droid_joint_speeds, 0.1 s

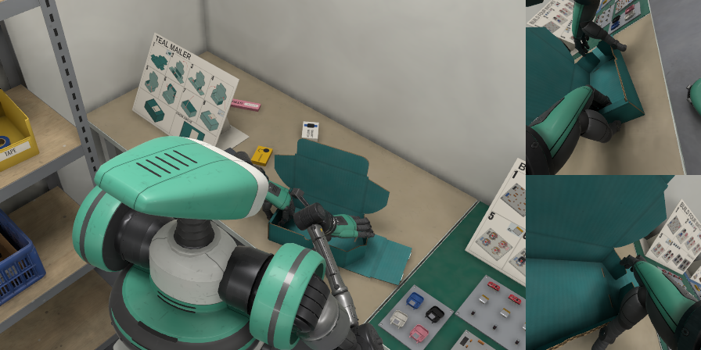R joints 23 27 -35 122 -8 -105 71, 462 -179 55, 9 -3 -100, 79 -61 9, 96, tips 15 -35 108, 21 128 109, 5 129 109, -12 129 106, -30 123 86. L joints 49 31 -53 95 71 -67 -35, 472 18 29, 1 -1 -100, -18 98 -1, 4, tips 16 -38 122, 20 -56 124, 4 -59 124, -12 -62 121, -28 -65 109. Torso joints 252. Base. Camera -517 -415 1269, 64 31 -70, 44 -90 0

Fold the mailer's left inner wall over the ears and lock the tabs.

[0.00, 0.00, 0.00, 0.00, 0.00, 0.00, 0.00, 0.00, 0.000, 0.000, 0.000, 0.000, 0.000, 0.000, 0.000, 0.000, 0.000, 0.000, 0.000, 0.000, 0.000, 0.000, 0.000, 0.01, 0.00, 0.00, 0.01, 0.00, -0.01, 0.01, 1.00, -0.020, 0.120, 0.070, 0.003, -0.070, 0.039, -0.005, -0.040, 0.020, -0.002, -0.017, 0.000, -0.008, -0.013, 0.003, 0.000, 0.000, 0.000, 0.00]
